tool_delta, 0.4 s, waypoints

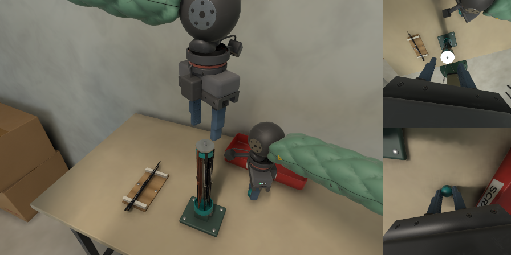R 179 566 426, -1 100 0, 8 0 100, 26. L 24 263 356, -1 100 0, 60 0 -80, 52. Camera 1322, -1 60 80, 100 2 0

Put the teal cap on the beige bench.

R500500503500500500520 L500499500500500500500
